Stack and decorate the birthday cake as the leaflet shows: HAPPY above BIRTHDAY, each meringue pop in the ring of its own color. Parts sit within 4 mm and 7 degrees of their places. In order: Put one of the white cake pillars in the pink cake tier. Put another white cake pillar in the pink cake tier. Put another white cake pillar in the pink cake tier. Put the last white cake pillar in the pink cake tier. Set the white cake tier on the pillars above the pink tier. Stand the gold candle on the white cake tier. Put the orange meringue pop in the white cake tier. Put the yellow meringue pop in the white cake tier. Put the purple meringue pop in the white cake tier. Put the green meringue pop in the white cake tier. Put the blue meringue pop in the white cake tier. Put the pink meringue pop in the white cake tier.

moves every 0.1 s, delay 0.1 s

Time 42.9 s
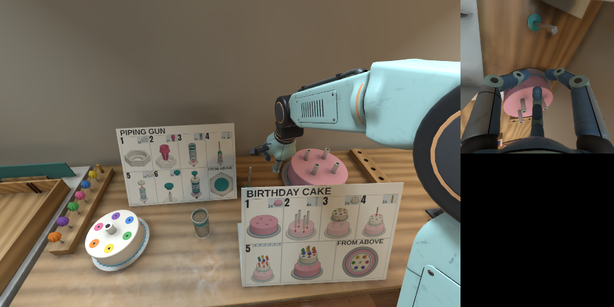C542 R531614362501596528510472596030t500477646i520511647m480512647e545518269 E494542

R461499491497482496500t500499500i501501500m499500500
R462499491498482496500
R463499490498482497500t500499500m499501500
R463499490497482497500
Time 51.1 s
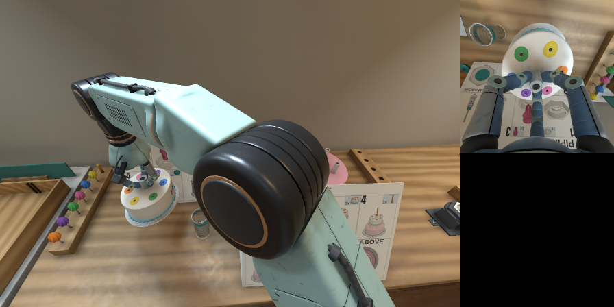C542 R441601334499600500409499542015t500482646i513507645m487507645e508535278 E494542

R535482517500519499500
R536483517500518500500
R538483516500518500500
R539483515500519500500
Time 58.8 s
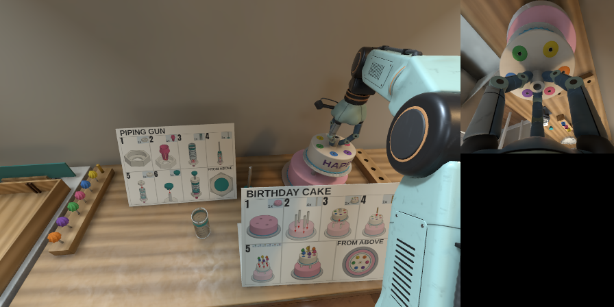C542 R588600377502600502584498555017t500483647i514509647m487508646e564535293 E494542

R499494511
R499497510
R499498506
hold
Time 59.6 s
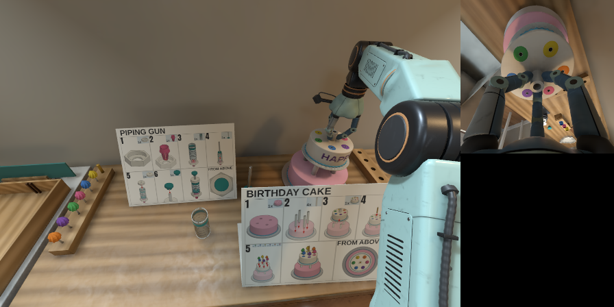C542 R588598382502600501584498554016t500484647i514509646m487508646e565539297 E494542

R501502499
R500504499500501500500t500508496i492494495m507494495
Rt500503499i497498499m502498499
Rt500499500i501501500m499501500
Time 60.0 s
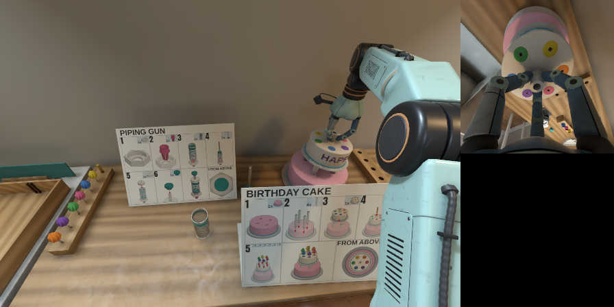C542 R588600382500600501585499552016t500484647i515508646m487508646e565539298 E494542

Rt500496500i503502500m497502500
Rt500495500i504502500m495502500
Rt500491500i508504500m491504500
R500501500t500493500i506503500m493503500
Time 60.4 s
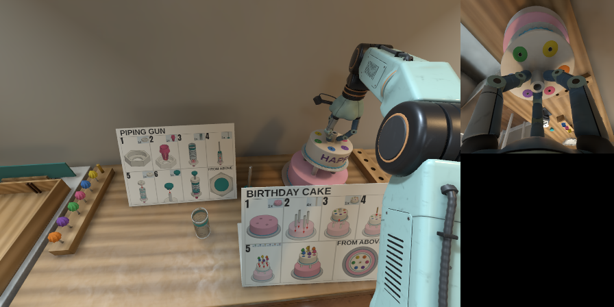C542 R588600382500600501585499552027t500478647i519511646m482511646e565539298 E494542

Rt500496500
hold
hold
hold
hold
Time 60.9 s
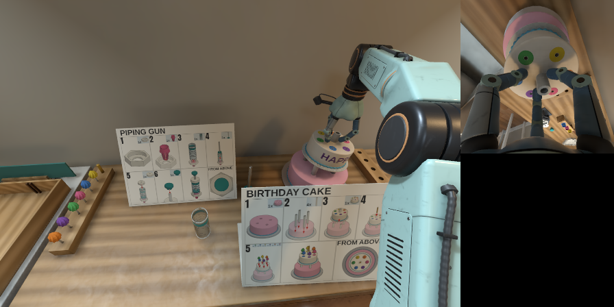C542 R588600382500600501585499552036t500473647i523513646m478513646e565539298 E494542

R503501501
R506503502
R508504503
R507503502
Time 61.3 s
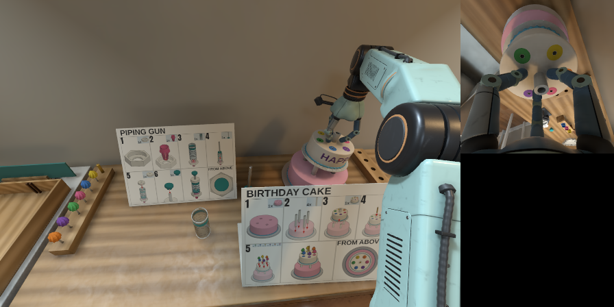C542 R590601382500600501585499552036t500473647i523513646m478513646e566541299 E494542

R504502501
hold
hold
Rt500506499i496498500m503498500
hold
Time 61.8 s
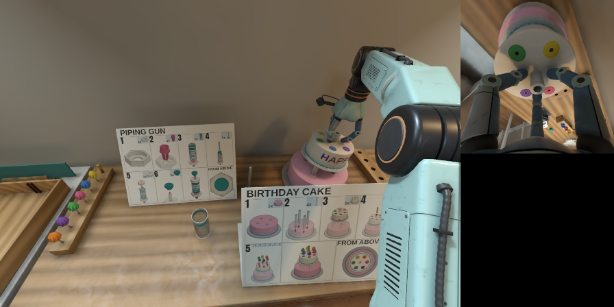C542 R591602383500600501585499552035t500475647i522513646m478513646e567542299 E494542

Rt500505500i496498500m503498501
Rt500504500i496498500m503498500
Rt500504500i496498500m504498500
Rt500499500i496497500m505498500
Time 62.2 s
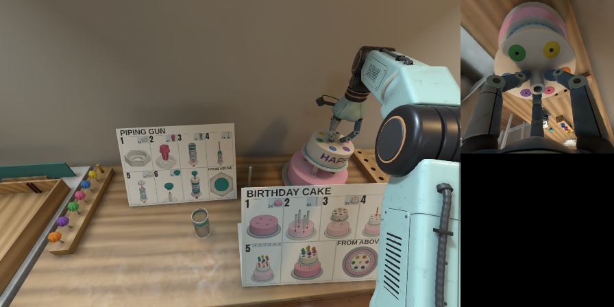C542 R591602383500600501585499552024t500480647i517510647m482510646e567541299 E494542

Rt500499500i496497500m504498500
R501500500i500499500m504498500
Ri501500500m504497500
Rt500503499i496498498m503498498
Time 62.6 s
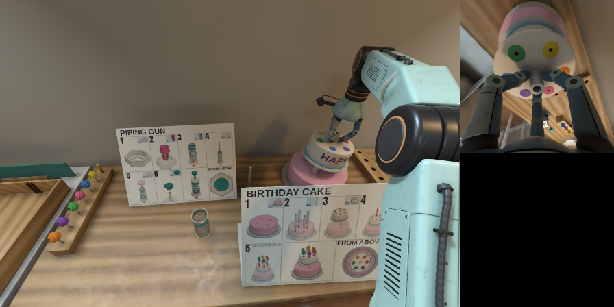C542 R591602383500600501585499552021t500479647i517509647m486508647e567541299 E494542

Rt500505498i492496497m504498497
hold
R499500500i495497498m503498499
R496499499500499500500
R492500498500497500500m503498499
R491501497t500503499
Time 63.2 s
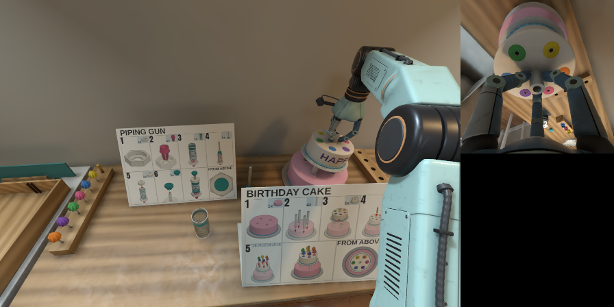C542 R590602382500600501585499553019t500480646i515508647m486508647e566541298 E494542

R493501497500498500500
R496501498i497497498
R498501499i498498499m501499499
Rt500501500i499499500m500499500
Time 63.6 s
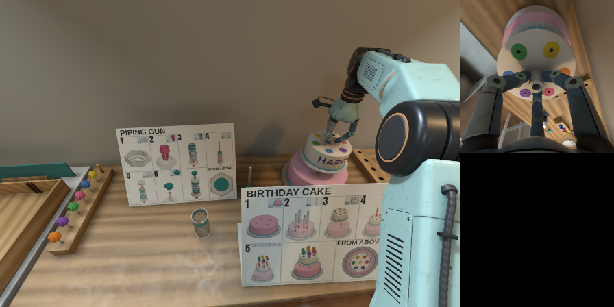C542 R588602382500600501583499555019t500480646i514509647m486509646e565539297 E494542

R499501500t500498500i501500500m499500500
Rt500496500i503501500m497501500
Rt500494500i505502500m495502500
Ri508504500m491505500
Ri506503500m493504500
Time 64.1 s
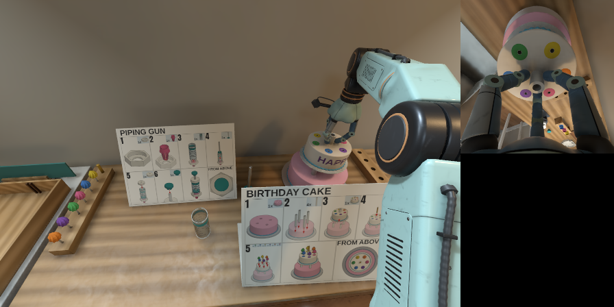C542 R588602382500600501583499555027t500476646i518511647m483510646e565539297 E494542

Rm496502500
Ri501500500
hold
hold
R500493500
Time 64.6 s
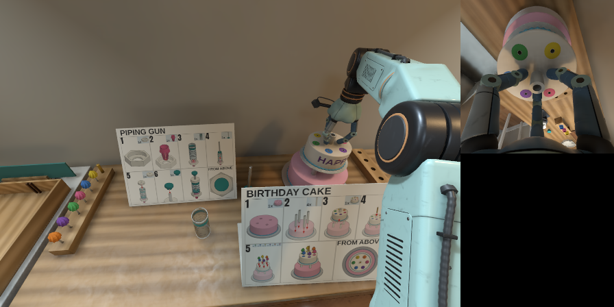C542 R588602382500600501583499555036t500474647i522513647m478513646e565539297 E494542

R500484500
R501476501
R501472502
R500474501
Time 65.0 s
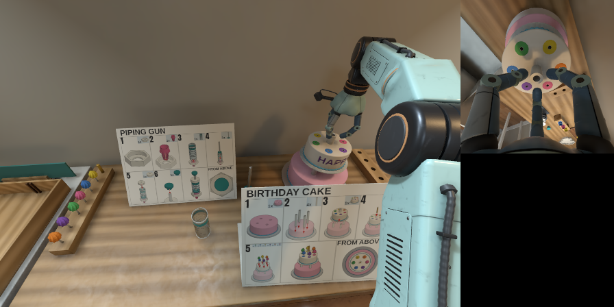C542 R588593382500600501583499555036t500474647i522513647m478513646e565540298 E494542

R499480499
R499489498
hold
hold
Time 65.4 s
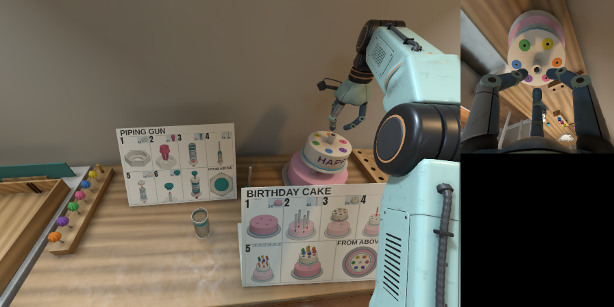C542 R588587382500600501583499555036t500474647i522513647m478513646e566541299 E494542

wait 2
B500503500
B500507500
B500510500
B500513500
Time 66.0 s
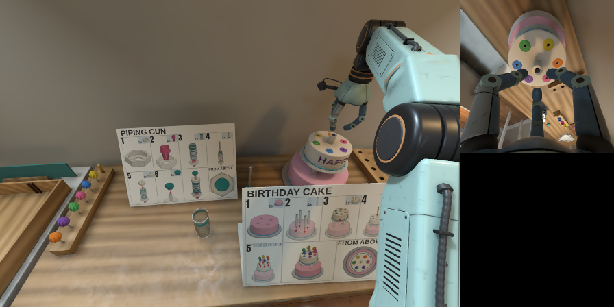C542 R587588382500600501583499555036t500474647i522513647m478513646e565541299 E494542

B500517500
B501520500
B501523500
B501526500
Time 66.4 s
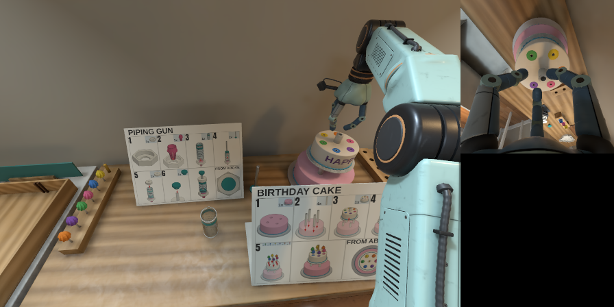C542 R588587382500600501583499555036t500474647i522513647m478513646e564541299 E494542

B500528500
B500530501
B500533501
B501535500
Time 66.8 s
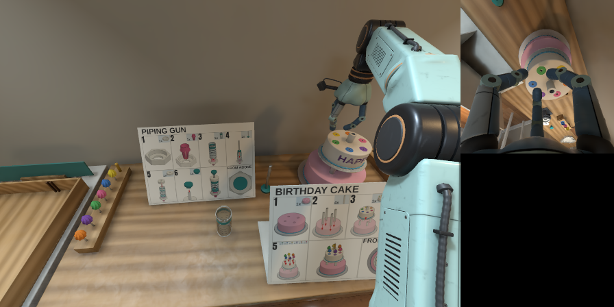C542 R587588382500600501583499555036t500474647i522513647m478513646e563541299 E494542

B501536500
B501536500
B501537500
B501538500
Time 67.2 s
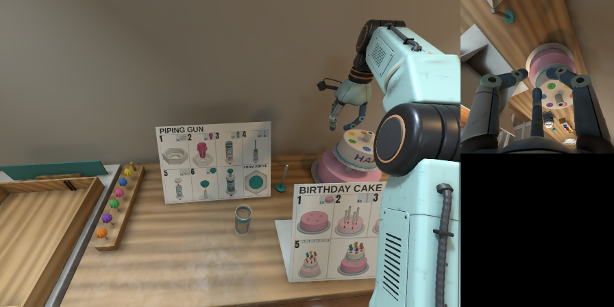C542 R588588382500600501583499555036t500474647i522513647m478513646e564541299 E494542

B500540500
B500539500
B501538501
B501538501
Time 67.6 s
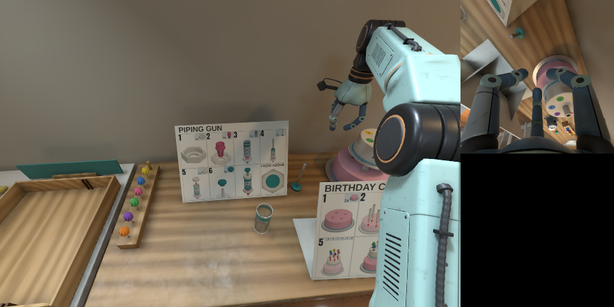C542 R588587382500600501583499555036t500474647i522513647m478513646e564541299 E494542

B501537500
B501536500
B500534500
B500532500
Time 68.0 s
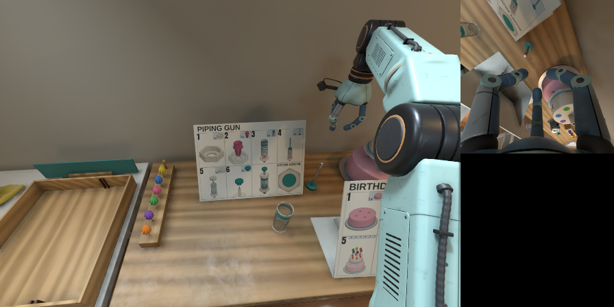C542 R588587382500600501583499555036t500474647i522513647m478513646e564541298 E494542

B501529500
R501500500 B501528500
B500525500
B500522500
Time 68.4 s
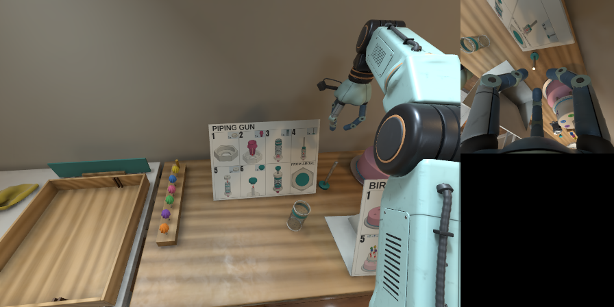C542 R588588381500600501583499555036t500474647i522513647m478513646e565541298 E494542

B500519500
B500517500
B501513501
B501510501
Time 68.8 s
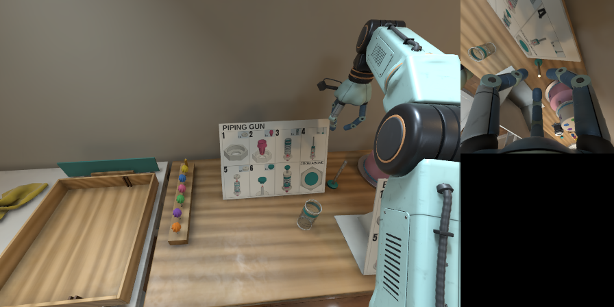C542 R588587381500600501583499555036t500474646i522513647m478513646e565541299 E494542

B500506500
hold
hold
hold
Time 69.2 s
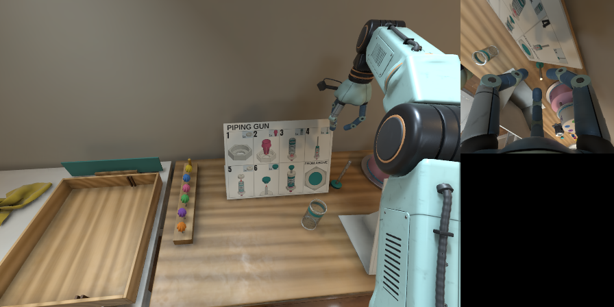C542 R588587382500600501583499555036t500474647i522513647m478513646e566541299 E494542

hold
hold
hold
hold
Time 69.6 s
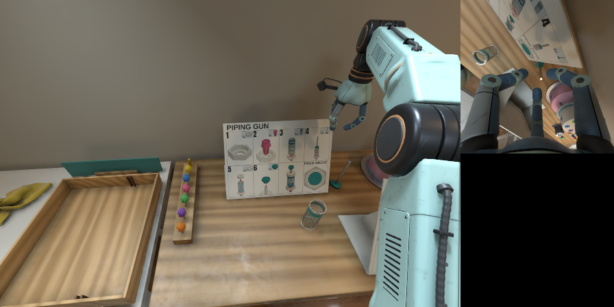C542 R588587381500600501583499555036t500474647i522513647m478513646e566541299 E494542

R486500500
R470500500501499500500i499499500
R457499500502499499500t500501500m501500500
R449500499502499499500
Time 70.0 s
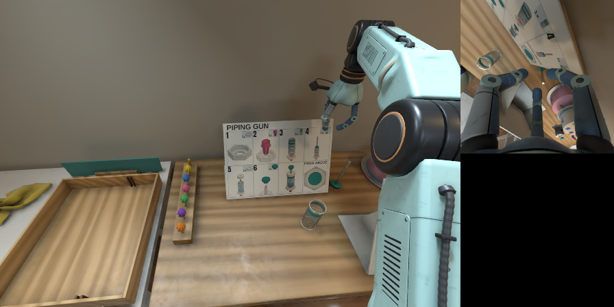C542 R577588381501600502583498556035t500474646i522513647m478513646e560537296 E494542

R445500498503498499500t500504499i495497498m505497499
R445500496503498499500t500502500i499499500m501499500
R444500494503498499500t500503499i496498499m503498499
R446500494503498498500t500499501i501501501m499500501
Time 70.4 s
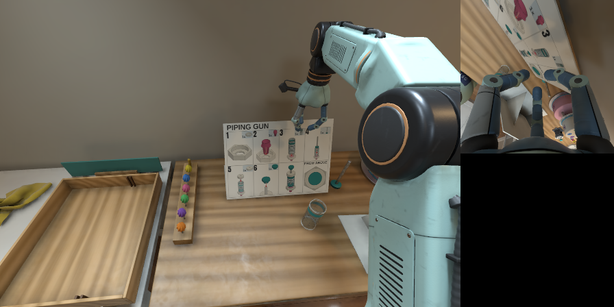C542 R553588380503600507581494558029t500477646i519511646m480511646e550530289 E494542

R446501493504497498500t500502499i496498499m504498499
R446502491504497499500t500499501i501500501m499501501
R446501489504497499500t500503499i496498499m503498499
R446502488504497499500t500499501i501501501m499500501
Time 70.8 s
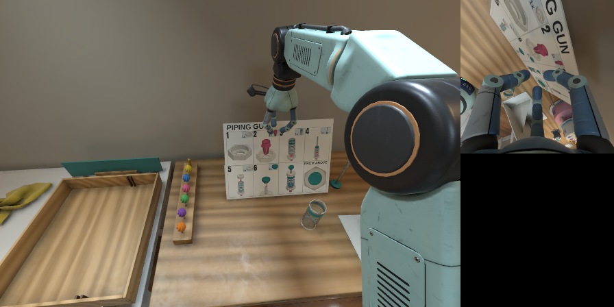C542 R529588376506599513578488561027t500478646i518510646m482511646e542526283 E494542

R446504488504498499500t500503499i496498499m504498499
R447506488504498499500t500499500i501500500m499501500
R447508490505497499500t500503499i496498498m504498498
R447511492505497499500t500500501i502501501m499501501
